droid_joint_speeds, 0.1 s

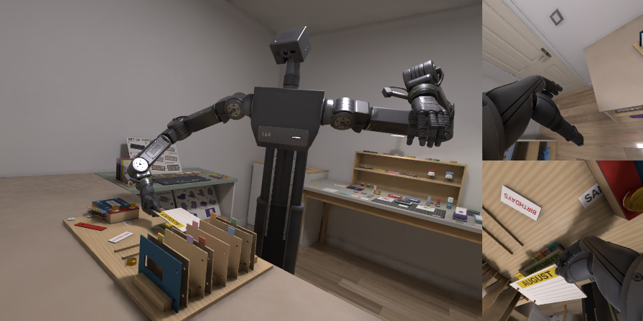R joints -26 67 -6 85 115 -58 77, 326 -391 75, 24 94 -25, -9 -23 -97, 0, tips 12 36 103, 20 44 105, 5 44 105, -8 36 47, -18 35 43. L joints -45 82 68 133 80 -81 36, 396 360 419, 0 0 -100, -100 0 0, 81, tips 13 10 103, 18 -89 104, 3 -90 105, -11 -90 102, -24 -88 86. Torso joints 846. Base. Camera 1102 124 400, -96 -27 -12, -29 95 10

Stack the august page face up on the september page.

[-0.16, -0.01, 0.09, 0.06, 0.03, 0.16, 0.04, 1.00, 0.000, 0.000, 0.000, 0.000, 0.000, 0.000, 0.000, 0.000, 0.000, 0.000, 0.000, 0.000, 0.000, 0.000, 0.000, 0.00, 0.00, 0.00, 0.00, 0.00, 0.00, 0.00, 0.00, 0.000, 0.000, 0.000, 0.000, 0.000, 0.000, 0.000, 0.000, 0.000, 0.000, 0.000, 0.000, 0.000, 0.000, 0.000, 0.000, 0.000, 0.000, 0.00]
